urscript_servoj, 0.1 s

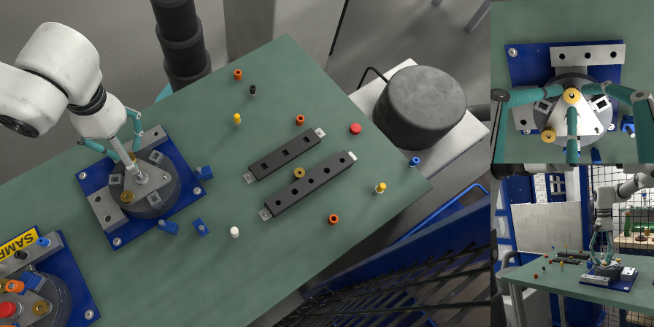R joints 104 113 -123 123 -106 77 161, 228 -459 91, -1 0 -100, 85 53 0, 30, tips 0 -21 199, 19 11 199, -19 11 199. Torso joints 484. Base. Camera 593 -598 742, -21 35 -91, 86 51 -1
servoj([1.8183, 1.9708, -2.1428, 2.1444, -1.8459, 1.3431, 2.8133])
rq_move(211)
set_thumb([0.000, -0.021, 0.199])
set_index([0.019, 0.011, 0.199])
set_middle([-0.019, 0.011, 0.199])
set_torso([0.484])
set_base([0.000, 0.000, 0.0000])

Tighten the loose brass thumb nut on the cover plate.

servoj([1.7680, 1.9612, -2.0970, 2.1498, -1.8309, 1.3338, 2.4325])
set_thumb([0.000, -0.022, 0.199])
set_index([0.019, 0.010, 0.199])
set_base([0.000, 0.000, 0.0001])
